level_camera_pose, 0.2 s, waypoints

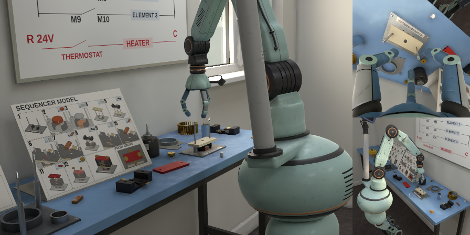R 74 290 1579, 0 100 0, -61 0 -79, 61, tips 0 -39 146, 33 19 147, -33 19 147. Base. Camera 445, -1 19 98, 100 4 0
R518573645500600500439500421061t500500500i500500500m500500500 B500500500

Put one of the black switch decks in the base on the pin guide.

R513572637500600500440500420071t500495500i504502500m496502500
